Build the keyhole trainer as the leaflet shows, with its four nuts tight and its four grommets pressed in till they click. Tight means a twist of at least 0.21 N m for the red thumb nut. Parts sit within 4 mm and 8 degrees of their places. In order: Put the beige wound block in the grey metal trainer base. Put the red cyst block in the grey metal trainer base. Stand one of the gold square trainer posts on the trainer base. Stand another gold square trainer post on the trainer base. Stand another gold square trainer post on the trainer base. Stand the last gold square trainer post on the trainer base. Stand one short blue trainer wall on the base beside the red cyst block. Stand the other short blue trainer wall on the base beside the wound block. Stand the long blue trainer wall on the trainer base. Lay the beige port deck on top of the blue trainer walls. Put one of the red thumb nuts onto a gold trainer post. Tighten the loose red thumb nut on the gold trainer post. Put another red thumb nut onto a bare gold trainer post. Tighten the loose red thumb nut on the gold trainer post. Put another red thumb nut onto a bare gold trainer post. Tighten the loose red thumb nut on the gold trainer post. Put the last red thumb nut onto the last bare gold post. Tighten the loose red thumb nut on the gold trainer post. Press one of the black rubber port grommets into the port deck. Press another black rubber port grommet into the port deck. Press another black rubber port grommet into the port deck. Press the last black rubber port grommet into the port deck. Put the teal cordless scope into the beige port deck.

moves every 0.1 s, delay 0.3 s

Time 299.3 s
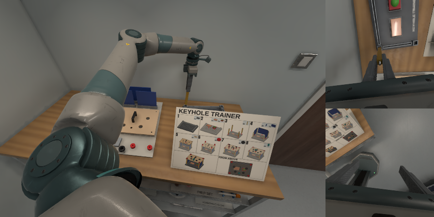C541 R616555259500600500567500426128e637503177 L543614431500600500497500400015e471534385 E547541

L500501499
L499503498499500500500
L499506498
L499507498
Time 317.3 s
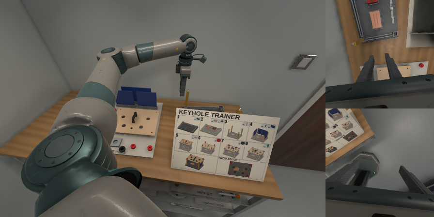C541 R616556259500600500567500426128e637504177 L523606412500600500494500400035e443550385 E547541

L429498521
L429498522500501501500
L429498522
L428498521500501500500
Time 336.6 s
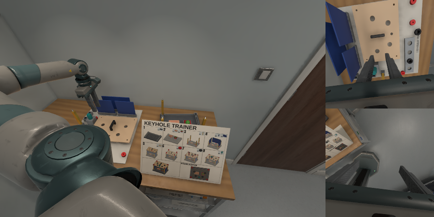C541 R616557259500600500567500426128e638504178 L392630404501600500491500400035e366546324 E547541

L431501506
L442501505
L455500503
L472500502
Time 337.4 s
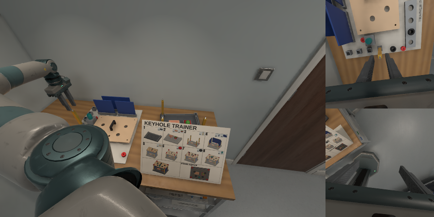C541 R617557259500600500567500426128e639504178 L355632408501600500490500401035e367549325 E547541

L499504499
L499511499500500501500
L499521499
L500530499
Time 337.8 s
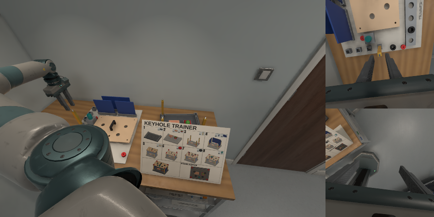C541 R616557259500600500567500426128e639504178 L354632409500600500490500401035e367549325 E547541

L500531499e502514506
L499527499
L499520499
L500515498
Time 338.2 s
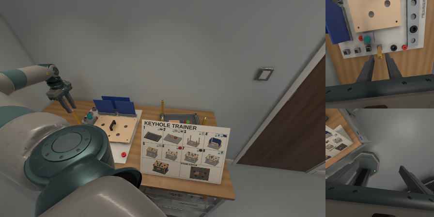C541 R616557259500600500567500426128e639504178 L354640409500600500490500401035e367551327 E547541

L500510498
hold
L500502499
hold
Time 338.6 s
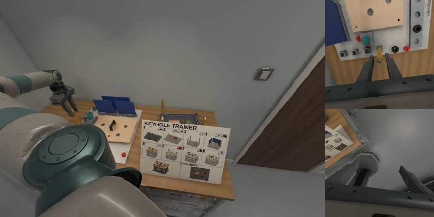C541 R617557259500600500567500426128e639504178 L354647409499600500490500401035e368554328 E547541

hold
hold
L500499498500501500465
hold
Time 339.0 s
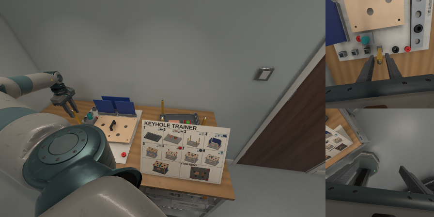C541 R616557259500600500567500426128e639504178 L354647409499600500490500401035e368555328 E547541

hold
L500498498500500500500
hold
hold
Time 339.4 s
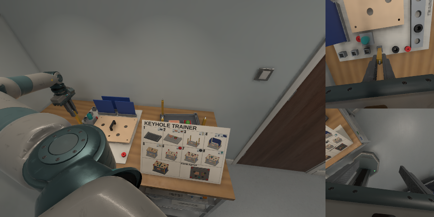C541 R616557259500600500567500426128e639504178 L354648409499600500489500401015e368555328 E547541

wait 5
L500489498
L501480498
L500473498
L502468498
L510464498
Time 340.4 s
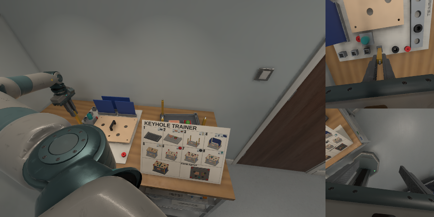C541 R617557259500600500567500426128e639504178 L354646408499600500489500401015e368553328 E547541

L521461497e496489490
L539464496e496489490
L554468495500499500500
L566476495
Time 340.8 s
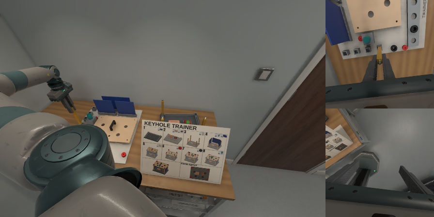C541 R617557259500600500567500426128e639504178 L355636408499600500489500401015e367549325 E547541

L572482495
L575488496500499499500
L576492497e507499514
L576494498e510504521
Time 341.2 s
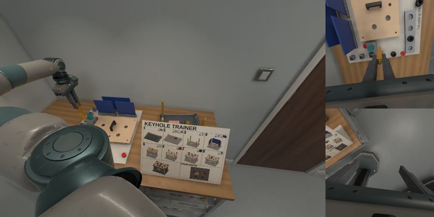C541 R617558259500600500567500426128e639505178 L372628407498600500490500400015e366546324 E547541

L576496499500499499500
L577497500
L576499501500499499500
L576500502500499499500
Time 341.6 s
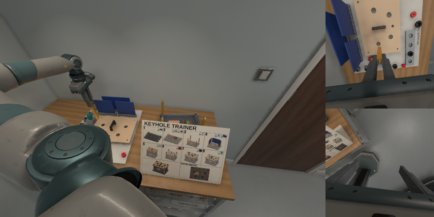C541 R616557259500600500567500426128e638504178 L396625407499600500491500400015e368545329 E547541

L576501503500499499500
L576502503500499499500e528513542
L576502504
L576502504500499500500
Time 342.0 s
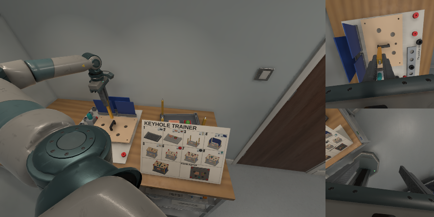C541 R616557259500600500567500426128e638504178 L420625408499600500492500400015e374546339 E547541

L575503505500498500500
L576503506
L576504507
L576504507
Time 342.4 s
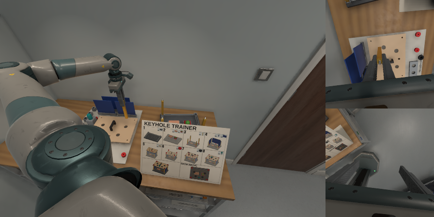C541 R616557259500600500567500426128e638504178 L445626410499600500493500400015e385551353 E547541

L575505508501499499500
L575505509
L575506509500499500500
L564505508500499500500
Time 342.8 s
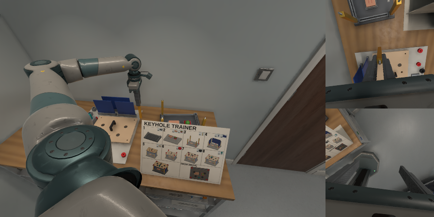C541 R616557259500600500567500426128e638504178 L469628412499600500495500400015e400555367 E547541

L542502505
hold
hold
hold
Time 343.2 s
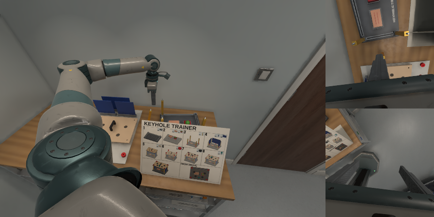C541 R616557259500600500567500426128e638504177 L491630415499600499496499400000e417559376 E547541

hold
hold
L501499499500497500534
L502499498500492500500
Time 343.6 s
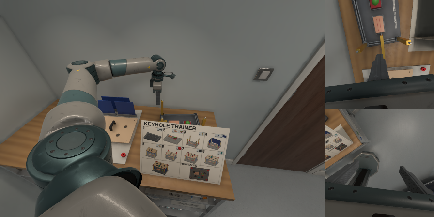C541 R616557259500600500567500426128e638504177 L494630416499600500496500400000e418559377 E547541

L502498498500485499500
L502498497501478499500
L503498497501469500500
L505499497500462500500
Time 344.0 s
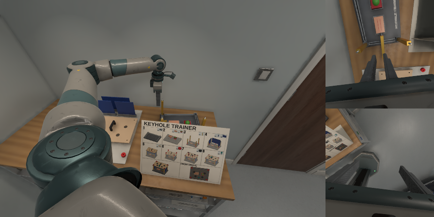C541 R616557259500600500567500426128e638504177 L494630416499600500501500400034e418559377 E547541

L507499496500455500500
L508499496500449500500
L508499496500444500500
L508498496500440500500
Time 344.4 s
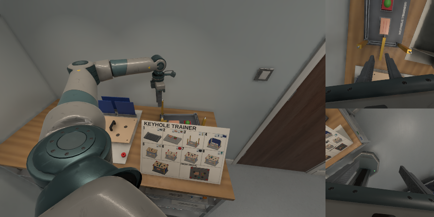C541 R616557259500600500567500426128e638504178 L495630415500600500535500406034e419560377 E547541

L508499496500436500500e509500504
L509499495501434500500
L510499495501433500500
L510498495501432500500
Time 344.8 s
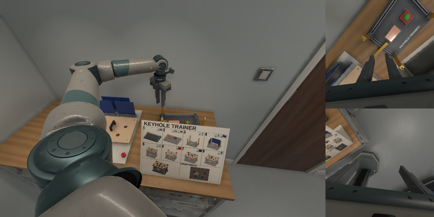C541 R616557259500600500567500426128e638504177 L498630414500600500583500444034e421561378 E547541

L510498496502433500500
L509499496503434501500
L508502496505436503500
L507506496506439505500e520504507
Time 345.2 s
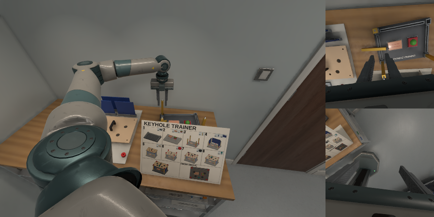C541 R616557259500600500567500426128e638504178 L501630413500600500599500515034e423561379 E547541

L506510496507443508500e527505509
L506514496507448511500
L504518496507455513500
L503520496506462515500
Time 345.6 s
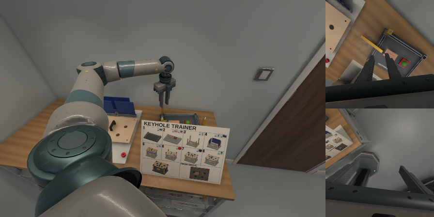C541 R616557259500600500567500426128e638504178 L504632413495600504566500575034e428562381 E547541

L501523496505470517500
R499499498 L500524496504477518500
L499526496503486518500
L498525497503493518500
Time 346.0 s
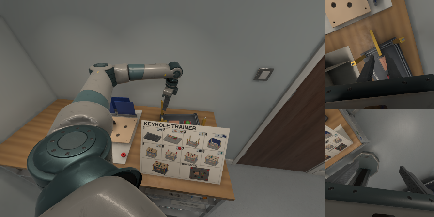C541 R616557259500600500567500426128e638504178 L505638412478598504523501597034e440566384 E547541

L497526498502497518500
L497525498502499517500
L496523499501500516500
L496521499501500515500
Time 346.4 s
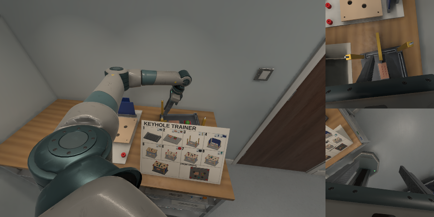C541 R616557259500600500567500426128e638504177 L505646411459591502507500600034e453571385 E547541

L496518499501500513500
L497516499501501511500
L498511499501501508500
L498508499501501506500
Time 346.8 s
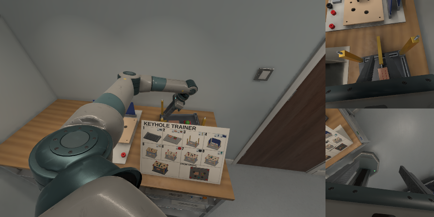C541 R616557259500600500567500426128e638504177 L504654411443582503506500600034e464577384 E547541

L499504499501500503500
hold
hold
hold
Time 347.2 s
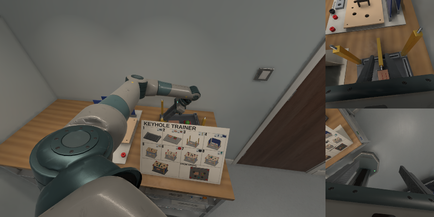C541 R616557259500600500567500426128e637504177 L503658411436577504506500600034e469579384 E547541

hold
hold
hold
L499500499
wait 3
L499505499
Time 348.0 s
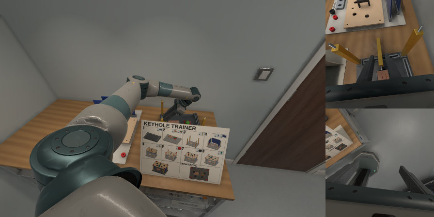C541 R616557259500600500567500426128e638504177 L503659411436576504506500600034e469580383 E547541

L498511499
L498518499
L498522499
L499523499
L499520499
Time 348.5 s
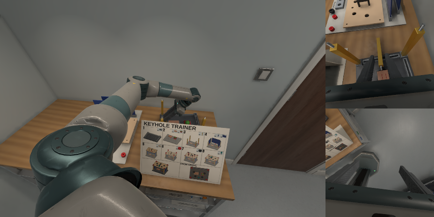C541 R616557259500600500567500426128e638504177 L503661411436576504506500600034e470581383 E547541

L499513499
hold
hold
hold
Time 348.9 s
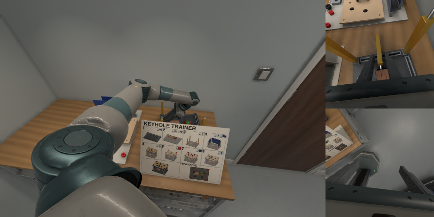C541 R616557259500600500567500426128e637504177 L502668411435576504506500600034e471585382 E547541

hold
L499500499500500500466
hold
hold
L500499499
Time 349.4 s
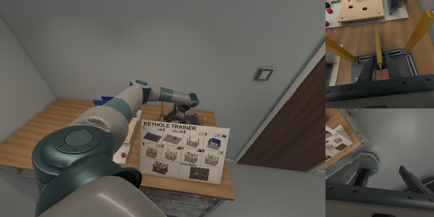C541 R616557259500600500567500426128e638504177 L502669411436576504506500600034e471585382 E547541

hold
hold
L500497499
L500494499
